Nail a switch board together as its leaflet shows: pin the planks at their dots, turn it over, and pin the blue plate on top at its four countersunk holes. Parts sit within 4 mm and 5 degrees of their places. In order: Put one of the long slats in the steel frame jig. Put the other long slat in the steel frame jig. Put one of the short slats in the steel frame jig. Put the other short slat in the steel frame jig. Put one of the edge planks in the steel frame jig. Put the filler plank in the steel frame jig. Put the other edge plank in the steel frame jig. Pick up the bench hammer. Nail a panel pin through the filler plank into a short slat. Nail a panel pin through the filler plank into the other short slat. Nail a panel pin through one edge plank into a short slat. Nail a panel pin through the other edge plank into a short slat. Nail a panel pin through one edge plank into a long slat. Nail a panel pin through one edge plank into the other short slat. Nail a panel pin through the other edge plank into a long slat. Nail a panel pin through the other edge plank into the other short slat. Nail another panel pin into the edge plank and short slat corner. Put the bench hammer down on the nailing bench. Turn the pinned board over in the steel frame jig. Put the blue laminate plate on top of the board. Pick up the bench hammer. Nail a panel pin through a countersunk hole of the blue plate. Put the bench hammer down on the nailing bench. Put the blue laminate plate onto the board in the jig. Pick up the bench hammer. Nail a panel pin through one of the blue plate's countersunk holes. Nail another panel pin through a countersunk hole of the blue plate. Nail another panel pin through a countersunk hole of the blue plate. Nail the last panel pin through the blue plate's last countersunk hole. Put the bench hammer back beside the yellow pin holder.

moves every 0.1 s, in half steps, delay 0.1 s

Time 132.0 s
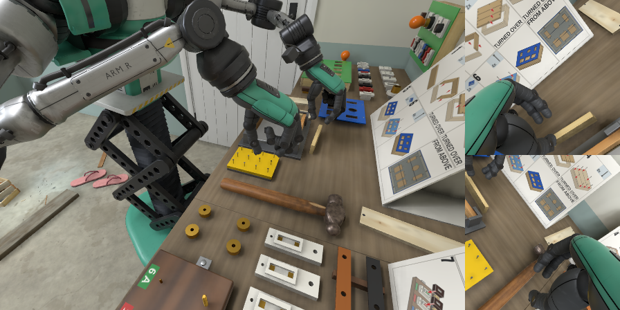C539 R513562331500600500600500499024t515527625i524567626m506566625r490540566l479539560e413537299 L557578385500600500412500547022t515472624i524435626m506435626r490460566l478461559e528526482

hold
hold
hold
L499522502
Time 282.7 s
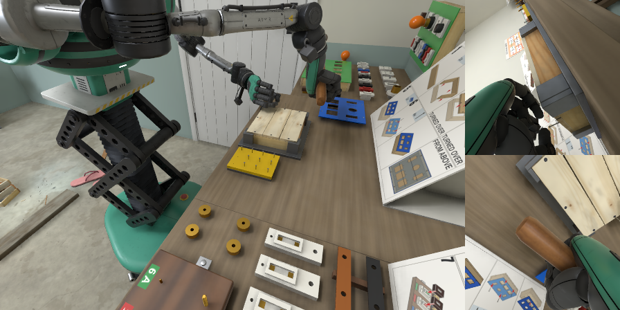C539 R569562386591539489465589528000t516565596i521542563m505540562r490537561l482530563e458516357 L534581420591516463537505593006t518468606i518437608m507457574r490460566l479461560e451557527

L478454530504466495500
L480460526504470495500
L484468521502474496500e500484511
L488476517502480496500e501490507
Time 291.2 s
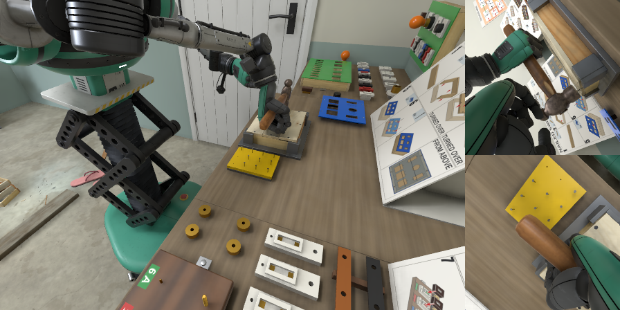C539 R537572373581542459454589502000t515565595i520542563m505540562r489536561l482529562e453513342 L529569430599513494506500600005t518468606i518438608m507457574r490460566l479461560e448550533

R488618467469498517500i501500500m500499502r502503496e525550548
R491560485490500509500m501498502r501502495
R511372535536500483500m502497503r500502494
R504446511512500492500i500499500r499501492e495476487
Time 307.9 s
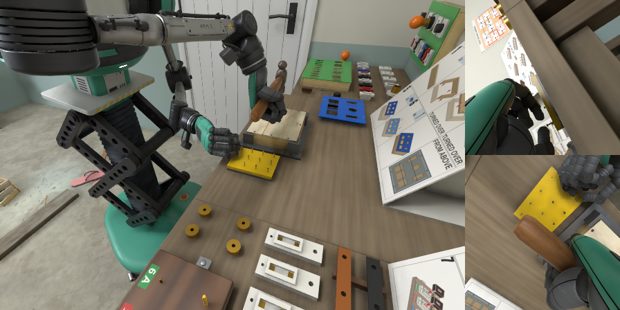C539 R530566366585540466462592513000t515564595i521542564m506540562r490537561l482529561e443512325 L502591372599513495505500600002t518466606i518440608m506457574r490460566l479461560e441584481

hold
hold
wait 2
L503502497
L509504495
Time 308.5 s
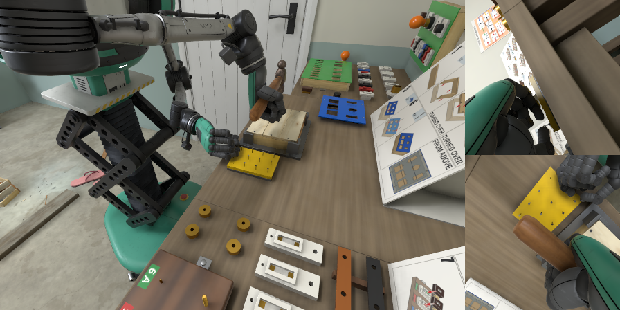C539 R530566366585540466462591513000t515564595i521542564m506540562r490537561l482529561e443512325 L502591372599513494506500600002t518466606i518440608m506457574r490460566l479461560e441584482

L511502496
L509500500
hold
hold
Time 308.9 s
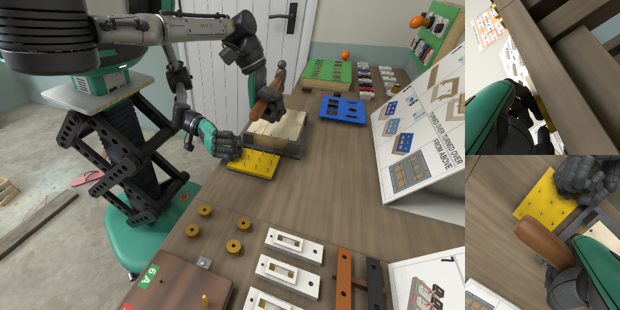C539 R530566366585540466462591513000t515564595i521542564m506540562r490537561l482529561e443512325 L504592371599513495505500600002t518466606i518440608m506457574r490460566l479461560e442584481

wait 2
Lt500498500i500503500
Lt500495500i500505500
hold
Li501505500
Li501505499
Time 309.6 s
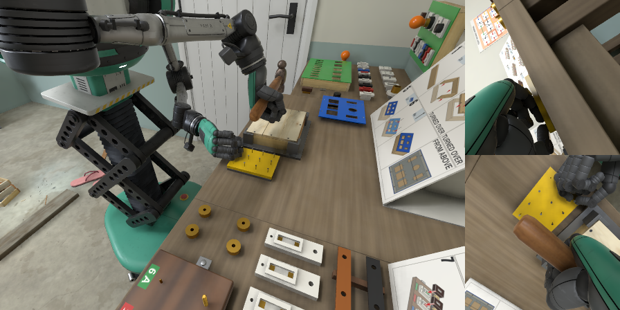C539 R530566366585540466462591513000t515564595i521542564m506540562r490537561l482529561e443512325 L504592371599513495505500600000t518462606i519444608m506457574r490460566l479461560e442584481

Lt500499500
Lt500501499i500501499r500500499l500500499
Lm500499498r500500498l500500498
Lt500499499i500501499r500500497
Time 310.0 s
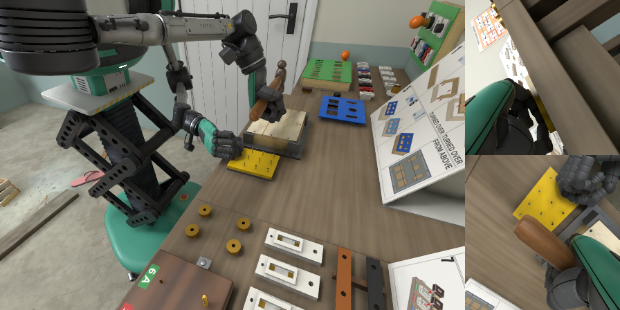C539 R530566366585540466462591513000t515564595i521542564m506540562r490537561l482529561e443512325 L504592371599513494506500600000t518461606i519448608m506457574r490460566l479461560e442584481

Lm500500497l501499498
Li500501500
hold
R504496495506498501500 L498496499
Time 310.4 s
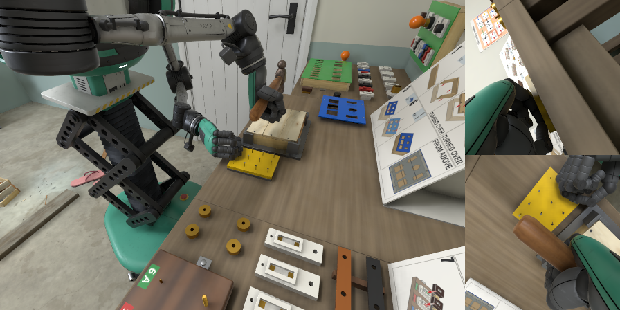C539 R530566366585540466462591513000t515564595i521542564m506540562r490537561l482529561e443512325 L504592371599513494505500600000t518461605i519448607m506457571r490460563l479460557e442584481

R515494487509498500500 L498494499
R530492476512496497500 L498488499
R542492468515494496500e496498494 L497480501
R552490461517492496500e496498494 L499462502r500499499
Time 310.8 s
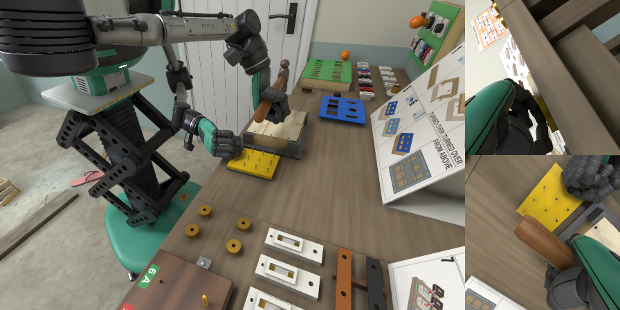C539 R534565363586540468462591515000t515564595i521542564m506540562r490537561l482529561e442513324 L504591371599513494506500600000t518461605i519449607m506457571r490460563l479460557e442584481

R557486459519492497500e499504497 L505438504502500501500
R558488458519492497500 L528432506502502501500
R558488458518492495500 L565450506500504500500
R556490457518492495500 L594474509500506500500
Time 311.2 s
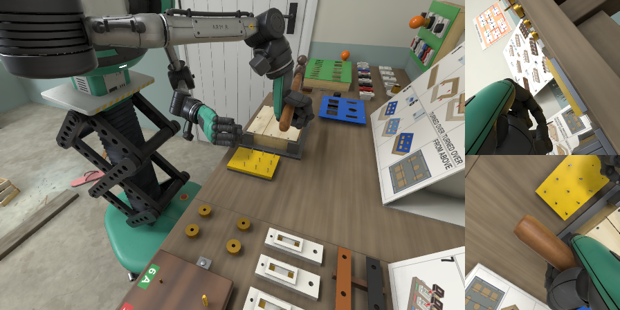C539 R545563355588541476463591520000t515564595i521542564m506540562r490537561l482529561e442513324 L506581372599514494506500600000t518461605i519449607m506457571r490459562l479460557e445583481

R554488460517492496500 L607490510501508503500
R548488464514494497500 L603496510501508503500
R541490472514494497500 L591500511499508502500
R530492476512496497500 L566508509
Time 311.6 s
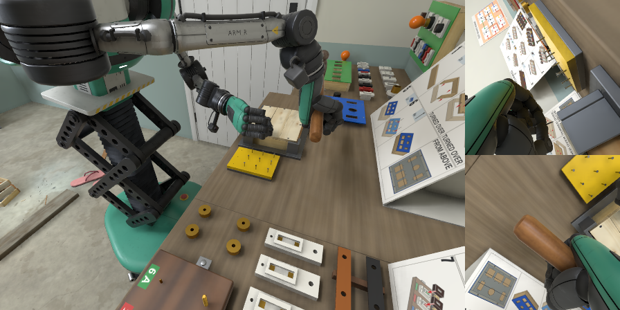C539 R557562347590540483465590525000t515564595i521542564m506540562r490537561l482529561e445515327 L526578373598515490511499599000t518461605i519449607m506457571r490459562l479460557e459579482

R523492482510496498500 L535520504
R512494488507498499500 L511522500500502500500
L500512500
hold
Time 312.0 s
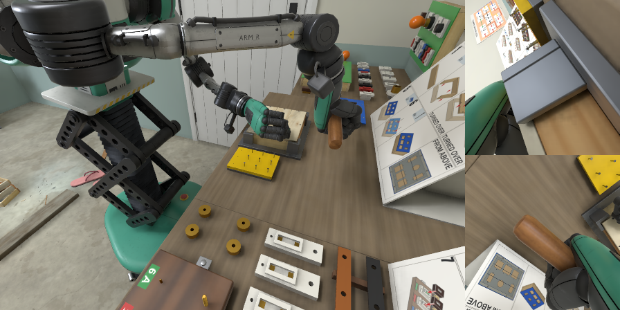C539 R562561343591539487465590528000t515564595i521542564m506540562r490537561l482529561e447517330 L535581374598515487513500599000t518461605i519449607m506457571r490459562l479460557e463577483

R497496501
hold
Li500501499
L496502498499500502500m500500499l500500499
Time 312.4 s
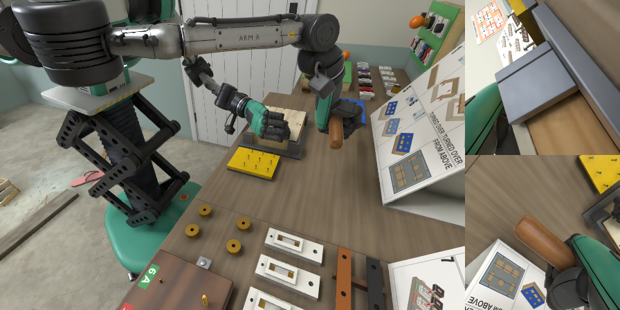C539 R562561343591539487466590528000t515564595i521542564m506540562r490537561l482529561e447517330 L535582374598515487513500599000t518461605i519449607m506457571r490459562l479460557e463577483

L497504497
L498504499499500502500r500500499
L500504500
L499504502
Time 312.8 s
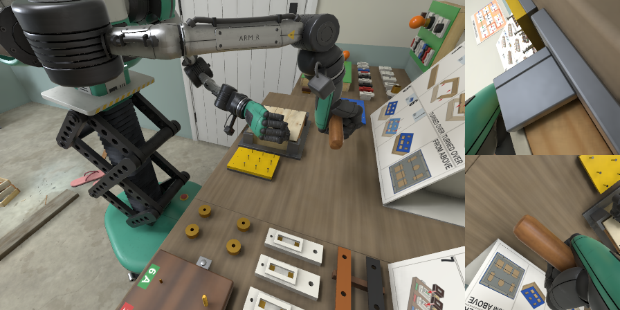C539 R562561343591539487466590528000t515564595i521542564m506540562r490537561l482529561e447517330 L535583374598516487513500599000t518461605i519449607m506457570r490459562l479460556e462577483

L498504499
L497504501
L497506501
L499506502
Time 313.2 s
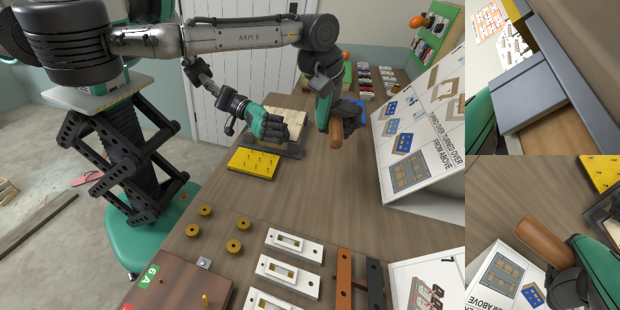C539 R562561343591539487466590528000t515564595i521542564m506540562r490537561l482529561e447517330 L535584374598516487513500599000t517461605i519449607m506457570r490459562l479460556e462577482

L500508500
L500508500
L498508499
L498506499
